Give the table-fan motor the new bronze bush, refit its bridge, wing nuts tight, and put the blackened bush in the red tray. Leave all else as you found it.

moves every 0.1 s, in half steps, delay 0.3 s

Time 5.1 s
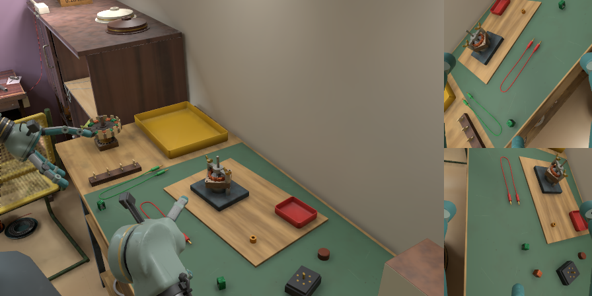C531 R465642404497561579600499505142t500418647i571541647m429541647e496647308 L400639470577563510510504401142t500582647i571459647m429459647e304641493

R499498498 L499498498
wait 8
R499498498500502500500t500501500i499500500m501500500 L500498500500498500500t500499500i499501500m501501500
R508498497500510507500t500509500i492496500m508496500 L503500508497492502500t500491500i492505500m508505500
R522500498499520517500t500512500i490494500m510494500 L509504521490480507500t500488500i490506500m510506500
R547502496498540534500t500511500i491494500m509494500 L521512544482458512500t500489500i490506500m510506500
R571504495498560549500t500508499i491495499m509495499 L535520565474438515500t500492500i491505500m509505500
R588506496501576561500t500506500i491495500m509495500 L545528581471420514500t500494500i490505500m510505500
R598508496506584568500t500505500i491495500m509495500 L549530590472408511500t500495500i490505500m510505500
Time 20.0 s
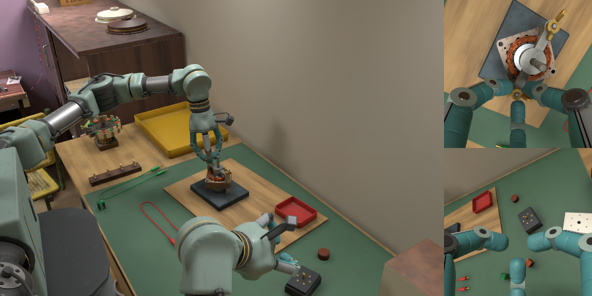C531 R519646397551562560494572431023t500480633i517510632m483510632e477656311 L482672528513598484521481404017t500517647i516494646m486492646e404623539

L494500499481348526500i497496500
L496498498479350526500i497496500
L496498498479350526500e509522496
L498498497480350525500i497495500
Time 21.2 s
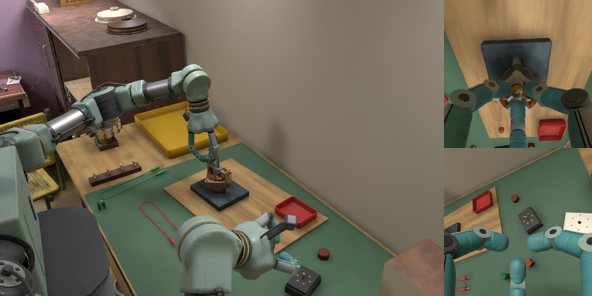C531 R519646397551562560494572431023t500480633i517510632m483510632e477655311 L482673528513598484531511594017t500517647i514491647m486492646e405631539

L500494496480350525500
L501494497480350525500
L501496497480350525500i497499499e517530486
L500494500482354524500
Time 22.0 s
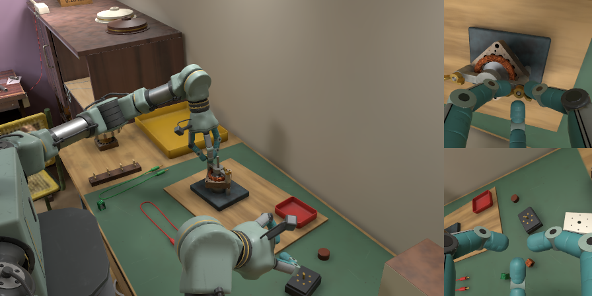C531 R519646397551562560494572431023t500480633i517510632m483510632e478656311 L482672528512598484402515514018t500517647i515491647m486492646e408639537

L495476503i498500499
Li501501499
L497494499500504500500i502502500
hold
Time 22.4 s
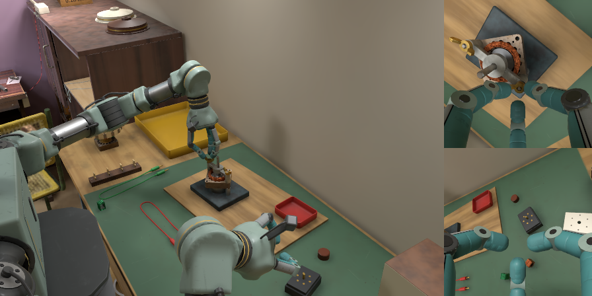C531 R519646397551562560494572431023t500480633i517510632m483510632e477656311 L482669528513598483404508475017t500517647i512490647m486492646e408638537

hold
L497498499506534494500
L497498499509570487500
L497496499514608481500
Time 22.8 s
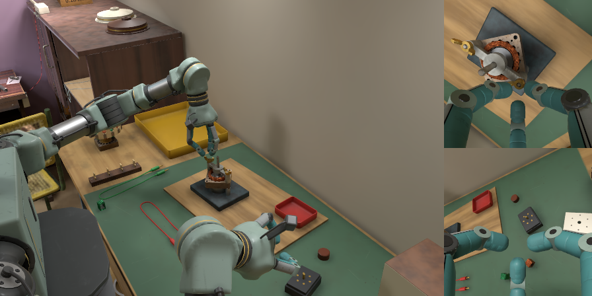C531 R519646397551562560494572431023t500480633i517510632m483510632e477656311 L481668529513598484403509478017t500517647i513492646m486492646e408636537

L497496499516630478500
L497498499518644476500
L497498499519648474500
L497498499519650474500
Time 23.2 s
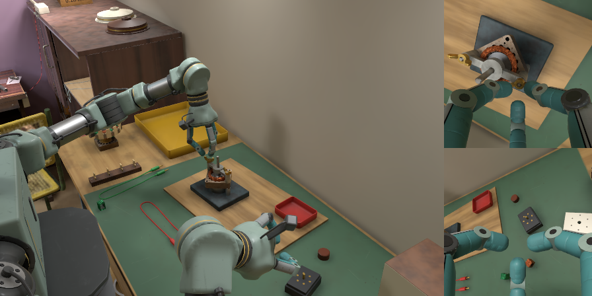C531 R519646397551562560494572431023t500480633i517510632m483510632e477656311 L481668529513598484401514509017t500517647i514492646m486492646e408635537

L497496499519650474500
L497498499521652474500
L497498499521652474500e503486498
L497498499520652473500
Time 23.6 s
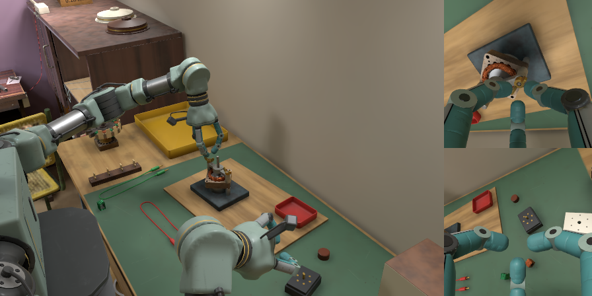C531 R519646397551562560494572431023t500480633i517510632m483510632e477656311 L481668529513598483451521585017t500517647i514492646m486492646e406630539

L497498499519650474500
L497496499519650474500
L497496499520650475500
L497496499520652475500
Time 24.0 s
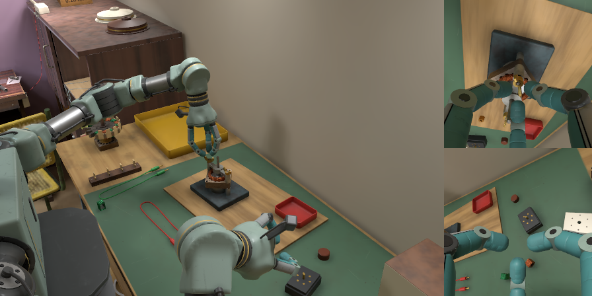C531 R519646397551562560494572431023t500480633i517510632m483510632e478656311 L481668529513598484524513596017t500517647i514492646m486492646e405628539

L497498499521652474500
L497498499519652474500
L497498499519650474500
L497498499519650474500
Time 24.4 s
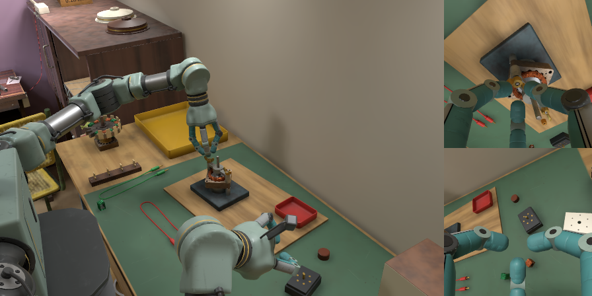C531 R519646397551562560494572431023t500480633i517510632m483510632e478656311 L481668529513598483589496545017t500517647i514492646m486492646e405624539

L497498499519650474500
L497496499520652473500
L497496499521652474500
L497496499520652475500
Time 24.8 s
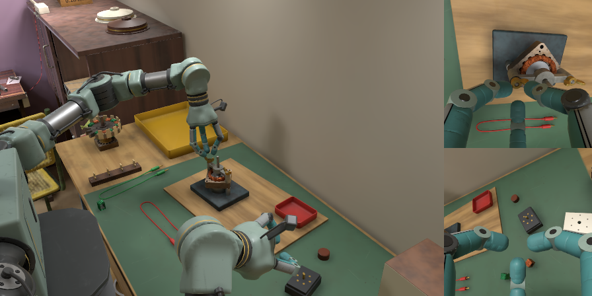C531 R519646397551562560494572431023t500480633i517510632m483510632e478656311 L481668529513598483586481453017t500517647i514492646m486492646e404621539

L497498499520650475500
L499504498518644476500
L499508498516630478500
L500518496510580486500
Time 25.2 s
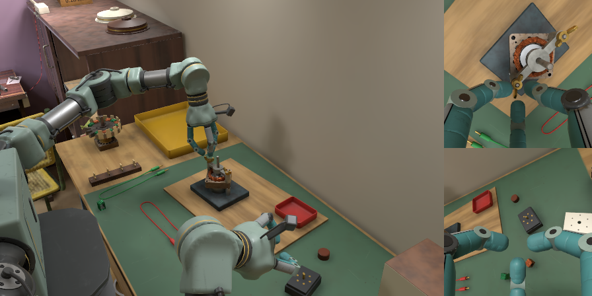C531 R519646397551562560494572431023t500480633i517510632m483510632e478656311 L481667529513598484528481406017t500517647i514492646m486492646e403619539

L501526494502520496500
L501524494493450507500
L501512497486398516500
L499504498484368522500e511520498
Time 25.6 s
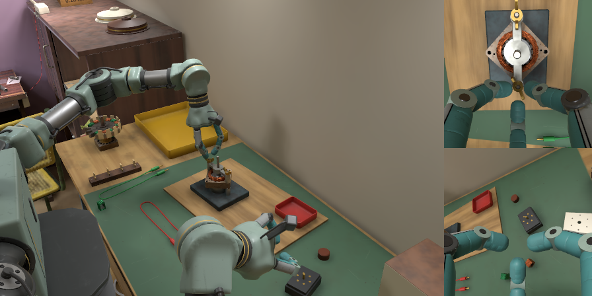C531 R519646397551562560494572431023t500480633i517510632m483510632e478656311 L482670528513598484455491411017t500517647i514492646m486492646e403618539

L496500498480354525500m499502500
L498498497480350525500m499503500
L498498497480348525500m498504500
L498496497480348525500
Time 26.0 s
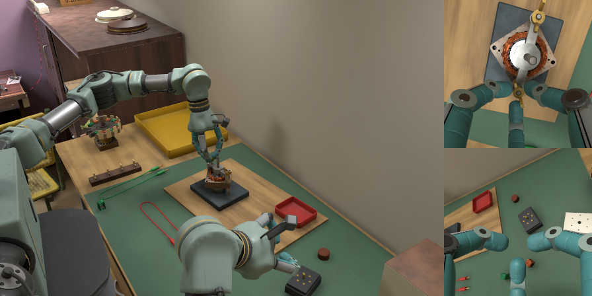C531 R519646397551562560494572431023t500480633i517510632m483510632e478656311 L482672528513598484507483402017t500517647i514492646m487489646e404621539

L498496497479348526500m498505500
L498496497480348525500m498505500
L498496497480348525500m498506500
L499496498480348525500
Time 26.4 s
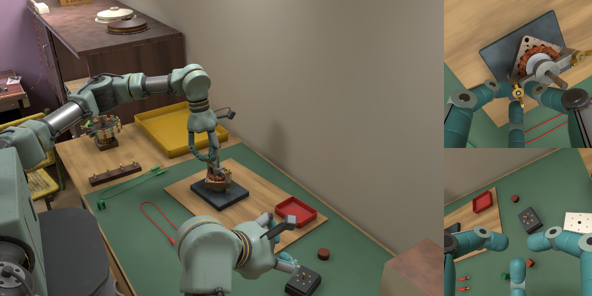C531 R519646397551562560494572431023t500480633i517510632m483510632e477656311 L482672528513598484580480443017t500517647i514492646m486489647e404624539

L499496498479348526500e509522496
L499494498479348526500m499505499
L501496497481348526500m500505499
L500496500481348526500
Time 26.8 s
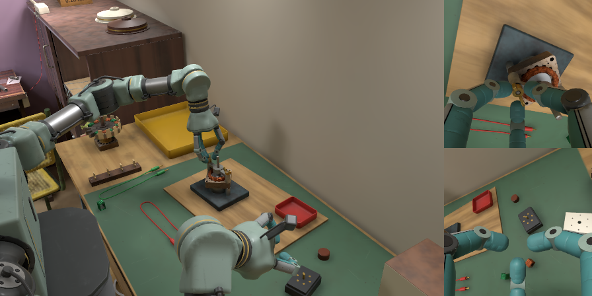C531 R519646397551562560494572431023t500480633i517510632m483510632e477656311 L482672528513598484597491525017t500517647i514492646m485491647e404626539

L500496500481348526500
L498496501480348525500m500504499
L498496501480346525500e511526495
L497496502480346525500m500504499
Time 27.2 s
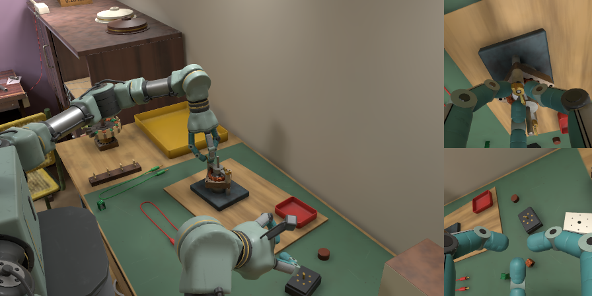C531 R519646397551562560494572431023t500480633i517510632m483510632e477655311 L482672528513598483545509589017t500517647i514492646m485492647e405629539

L498498504481348526500
L498498504481348526500m501503499
L497498502480348525500
L496498500480348525500
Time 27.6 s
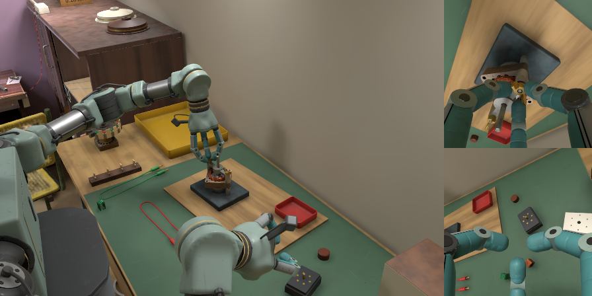C531 R519646397551562560494572431023t500480633i517510632m483510632e477656311 L482672527513598483472520594017t500517647i514492646m485493647e406632539

L496498500480352525500e512530490
L496494500482364524500
L494488502484388520500m500503499
L492476503490436511500
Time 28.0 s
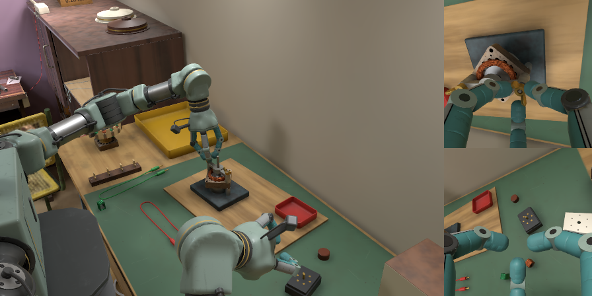C531 R519646397551562560494572431023t500480633i517510632m483510632e478656311 L482672528513598484405517527017t500517647i514492647m486492647e407637538

L493468504497482502500
L493470504501506497500
hold
L497492499502506499500m500498501
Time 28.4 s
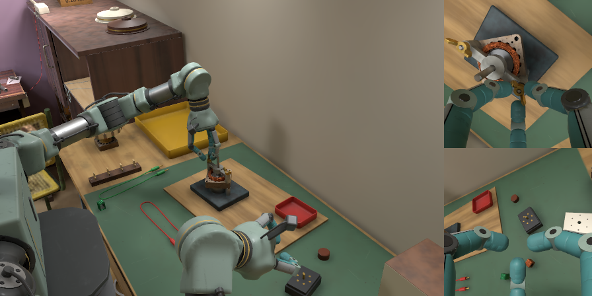C531 R519646397551562560494572431023t500480633i517510632m483510632e477656311 L482671528513598483404508472017t500517647i514492647m485492647e408638537

hold
Lm500497501
hold
L497498499502518496500
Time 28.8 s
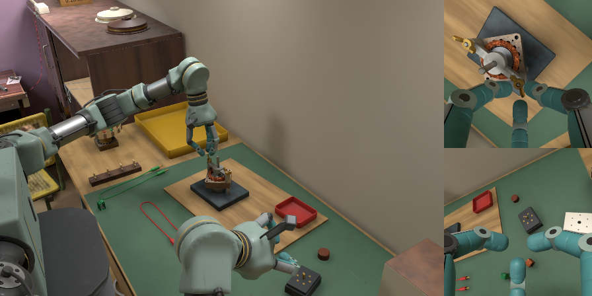C531 R519646397551562560494572431023t500480633i517510632m483510632e477656311 L481667529513598484404509475016t500517647i514492647m485494646e408636537

L497498499506552491500
L497498499512588485500
L497498499516620480500
L497498499518638476500
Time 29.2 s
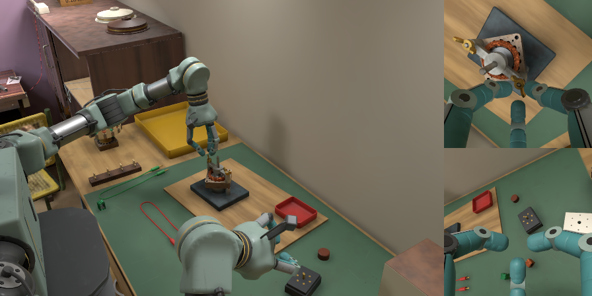C531 R519646397551562560494572431023t500480633i517510632m483510632e477656311 L481667529513598484403509477017t500517647i514492647m486492647e408636537

L498496501520648475500
L497498499519650474500
L497496499519652474500
L497498499519652474500
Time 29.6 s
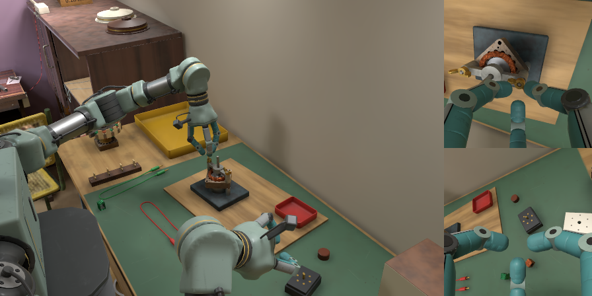C531 R519646397551562560494572431023t500480633i517510632m483510632e477656311 L481667529513598484408518535017t500517647i514492647m486492647e407633538

L497496499521652474500
L497498499521652474500e503486498
L497496499521652474500
L497498499519652474500
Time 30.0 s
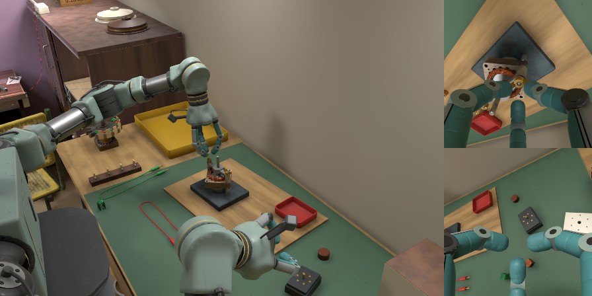C531 R519646397551562560494572431023t500480633i517510632m483510632e477656311 L481667529513598483469520593017t500517647i514492647m486492647e406629539

L497496499519652474500
L497498499519652474500
L497498499521652474500
L497498499521652474500
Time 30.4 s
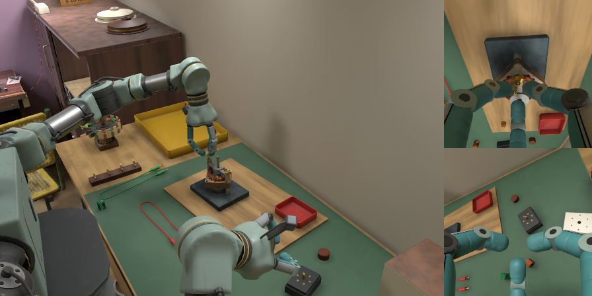C531 R519646397551562560494572431023t500480633i517510632m483510632e478656311 L481667529513598484552507585017t500517647i514492647m486492647e405626539

L497498499520652475500
L499496498519652474500
L499496498519652474500
L499496498519652474500
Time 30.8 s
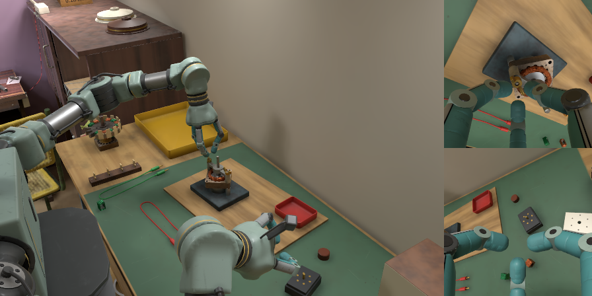C531 R519646397551562560494572431023t500480633i517510632m483510632e478656311 L481667529513598484598490516017t500517647i514492647m486492647e404623539

L497498499519652474500
L497498499519652474500
L498498501520652473500
L497504499518638476500
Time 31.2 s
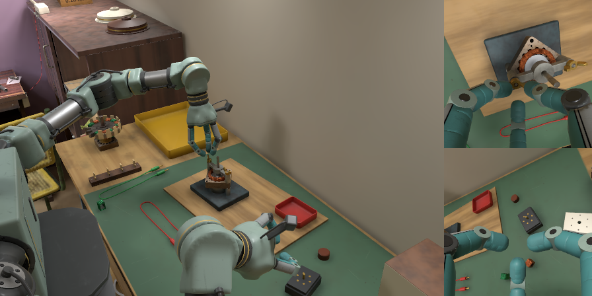C531 R519646397551562560494572431023t500480633i517510632m483510632e478656311 L481667528513598483574480436017t500517647i514492647m486492647e404620539

L501516497516612480500
L501522494508558490500
L501524494498490501500
L500518496491428513500
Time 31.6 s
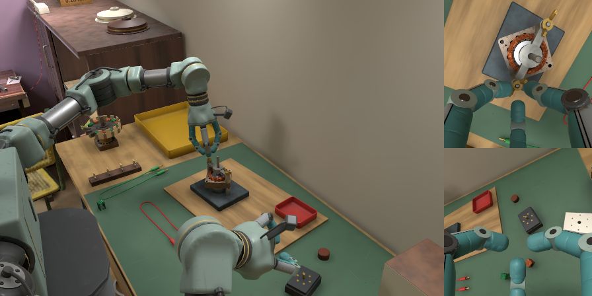C531 R519646397551562560494572431023t500480633i517510632m483510632e478656311 L482667529513598483498484401017t500517647i514492647m486492647e403618539

L499510498484386520500e509524499
L499502498482362524500e511524498
L500500500480352525500
L498500501481348526500
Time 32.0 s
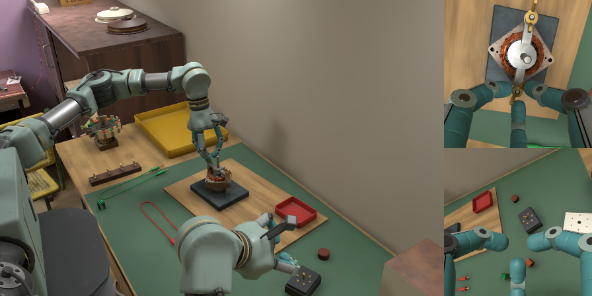C531 R519646397551562560494572431023t500480633i517510632m483510632e478656311 L482671528513598483487485402017t500517647i514492647m485492647e404619539

L498500501481348526500
L498500501481348526500
L498500501481348526500
L498500501480346525500t500500499
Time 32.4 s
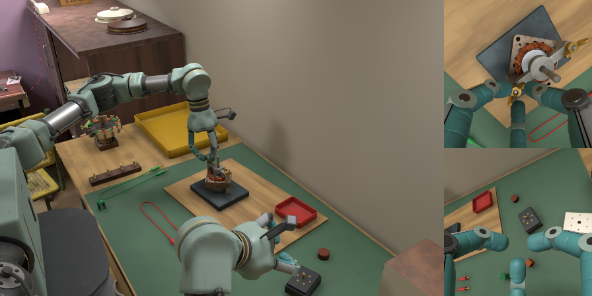C531 R519646397551562560494572431023t500480633i517510632m483510632e478656311 L482671528513598483562479424017t500517647i514492647m485492647e404622539

L497500502480346525500
L497498502480346525500t500499499
L496498500481348526500
L496498500480348527500
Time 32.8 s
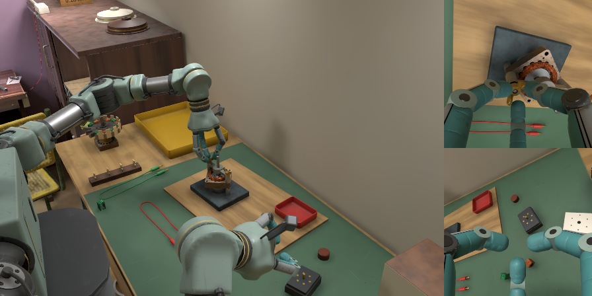C531 R519646397551562560494572431023t500480633i517510632m483510632e478656311 L482672527513598483599487500017t500517647i514492647m485492647e405625539

L497498499480348527500
L497498499479348526500e513528494
L497498499480348525500t500498500
L494498499480348525500
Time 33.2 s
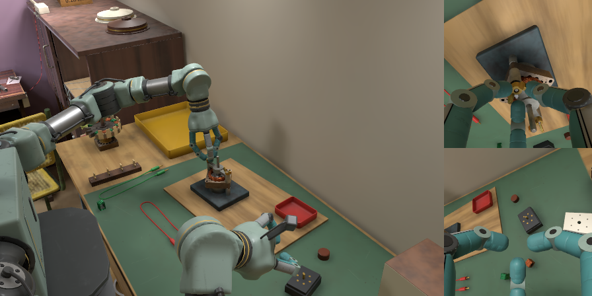C531 R519646397551562560494572431023t500480633i517510632m483510632e478656311 L482672528513598484565504576017t500517646i514492647m485492647e405627539

L496498498480348525500
L496498498479348526500
L498498497479348526500
L498498497480348527500t500499500
